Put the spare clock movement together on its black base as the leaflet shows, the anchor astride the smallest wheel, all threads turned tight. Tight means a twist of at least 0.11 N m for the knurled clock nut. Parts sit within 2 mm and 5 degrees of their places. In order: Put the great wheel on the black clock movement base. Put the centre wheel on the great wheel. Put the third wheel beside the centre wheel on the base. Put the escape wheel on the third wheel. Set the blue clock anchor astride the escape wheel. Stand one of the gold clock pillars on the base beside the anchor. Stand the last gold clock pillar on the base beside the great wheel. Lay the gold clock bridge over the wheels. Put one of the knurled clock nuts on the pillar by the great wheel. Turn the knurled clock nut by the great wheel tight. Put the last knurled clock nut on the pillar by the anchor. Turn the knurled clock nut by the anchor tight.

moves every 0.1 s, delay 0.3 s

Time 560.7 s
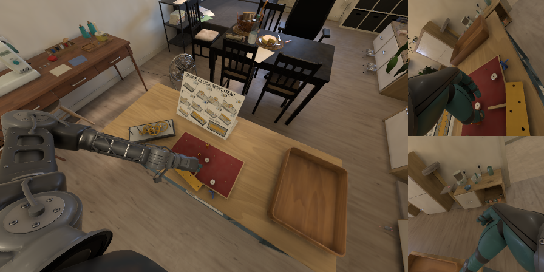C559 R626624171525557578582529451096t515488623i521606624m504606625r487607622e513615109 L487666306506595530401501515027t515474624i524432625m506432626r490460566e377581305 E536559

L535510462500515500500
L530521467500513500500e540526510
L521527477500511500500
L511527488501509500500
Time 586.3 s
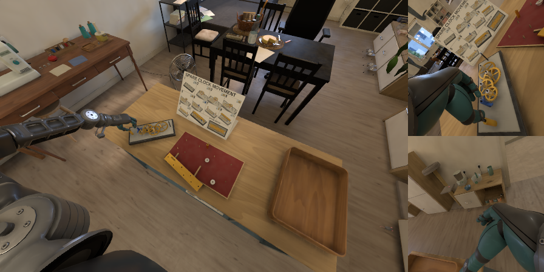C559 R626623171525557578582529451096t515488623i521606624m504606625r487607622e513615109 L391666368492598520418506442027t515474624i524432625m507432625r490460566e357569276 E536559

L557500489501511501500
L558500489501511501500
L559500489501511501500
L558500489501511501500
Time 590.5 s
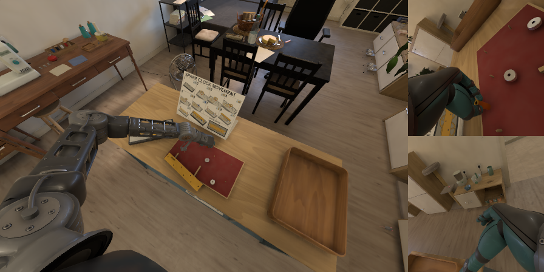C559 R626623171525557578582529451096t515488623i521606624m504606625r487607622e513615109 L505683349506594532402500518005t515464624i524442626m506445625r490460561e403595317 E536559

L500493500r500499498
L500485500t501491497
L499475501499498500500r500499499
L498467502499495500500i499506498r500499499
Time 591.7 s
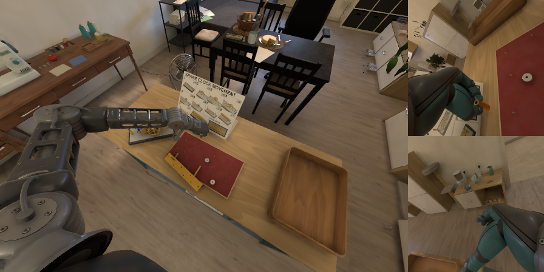C559 R626623171525557578582529452096t515488623i521606624m504606625r487607622e513615109 L493660356501596529400501498004t515464624i524443625m506445625r490457555e389584314 E536559

L450500530498486499500
L451501530498487499500
L452501529498487499500
L454501528498487499500
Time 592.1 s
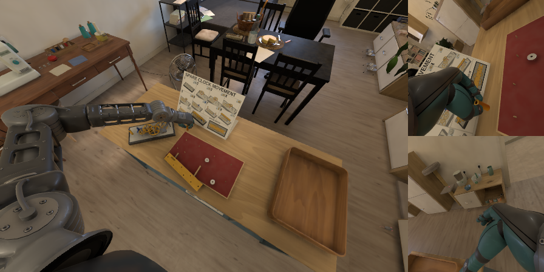C559 R626623171525557578582529451096t515488623i521606624m504606625r487607622e513615109 L472659368496596526402502479004t515464624i524443626m506445625r490457555e380579308 E536559

L459502524499489499500
L467503520499491499500
L478505514500493500500i499507497
L487508508500495500500
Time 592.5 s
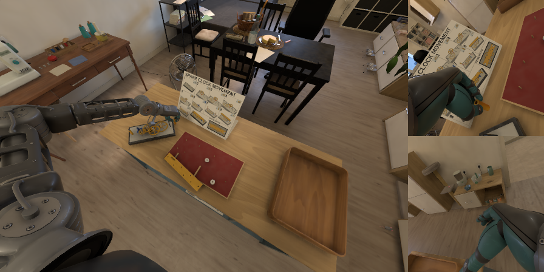C559 R626623171525557578582529451096t515488623i521606624m504606625r487607622e513615109 L452659379493597522408503461004t515464624i524443626m506445625r490457555e375576304 E536559

L494506503
hold
L500500500500500500500
hold
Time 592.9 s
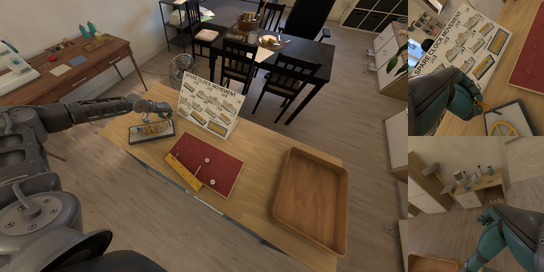C559 R626623171525557578582529451096t515488623i521606624m504606625r487607622e513615109 L442661385492598521413503451004t515464624i524443625m506445625r490457555e374575303 E536559

hold
L500500501500500498500
L500501502500500496500
L499502502
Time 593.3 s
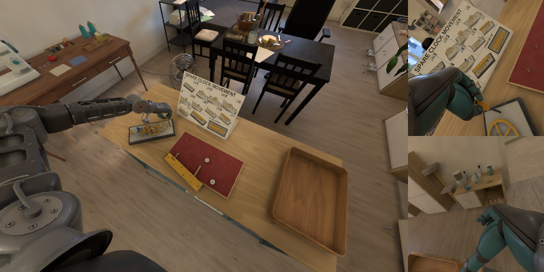C559 R626623171525557578582529451096t515488623i521606624m504606625r487607622e513615109 L442662385492598521413503451004t515464624i524443625m506445625r490457555e374575303 E536559

L500503501
L500503500
L500503500
L499503500
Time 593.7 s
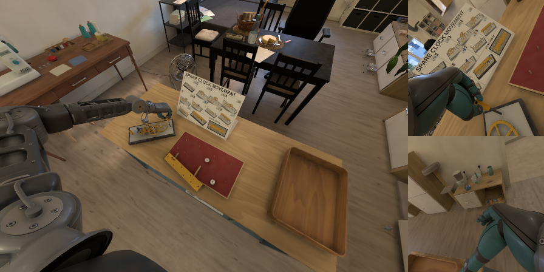C559 R626623171525557578582529451096t515488623i521606624m504606625r487607622e513615109 L442663386496598521413507451004t515464624i524443625m506445625r490457555e374576303 E536559

L500504500
L500505500
L500505500
L500505500
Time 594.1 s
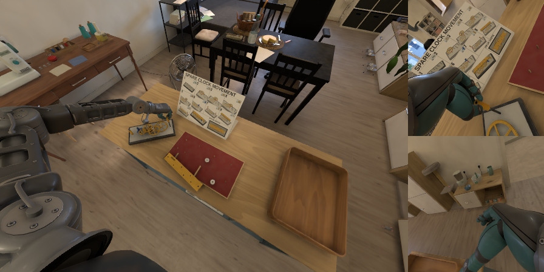C559 R626623171525557578582529451096t515488623i521606624m504606625r487607622e513615109 L441664386496598521413506451004t515464624i524443625m506445625r490457555e374576303 E536559

L500506500
L500506500
L500506500
L500506500
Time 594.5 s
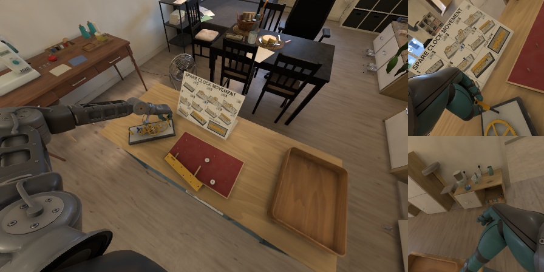C559 R626623171525557578582529451096t515488623i521606624m504606625r487607622e513615109 L442666386496598521413506451004t515464624i524443625m506445625r490457555e375577303 E536559

L500507500
L500506500i498507498m500503499
L500506500
L500506500
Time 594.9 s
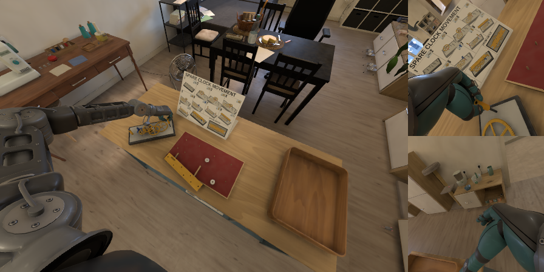C559 R626623171525557578582529451096t515488623i521606624m504606625r487607622e513615109 L442669386496598521413506451004t515464624i524443625m506445625r490457555e376578304 E536559

L500506500
L500506500
L500506500
L500506500
